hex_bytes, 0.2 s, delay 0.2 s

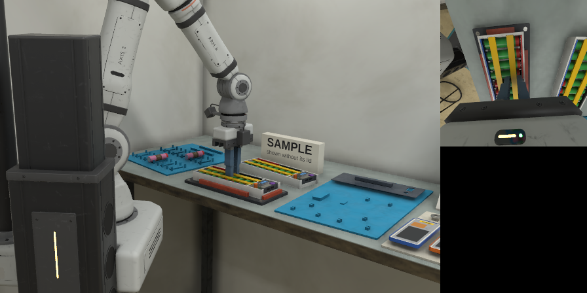R 38 397 1310, 0 100 0, 65 0 76, 14. Camera 1257, 0 25 97, 100 -1 0

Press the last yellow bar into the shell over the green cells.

7FE8047A8800800800DFA
